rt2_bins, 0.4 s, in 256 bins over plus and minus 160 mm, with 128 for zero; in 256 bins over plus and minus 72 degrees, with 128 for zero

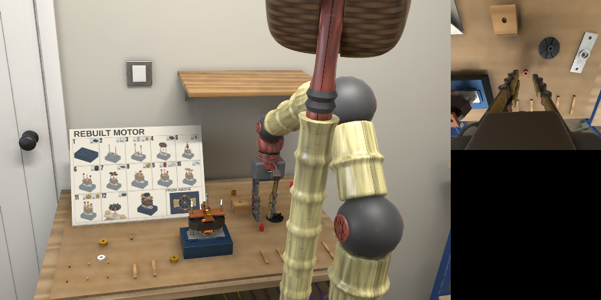R 539 -97 77, -1 1 -100, -21 -98 -1, 32. Base. Camera -439 520 766, 83 -40 -39, -42 -91 5

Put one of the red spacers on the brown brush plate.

0 128 127 127 128 128 128 193 128 128 128
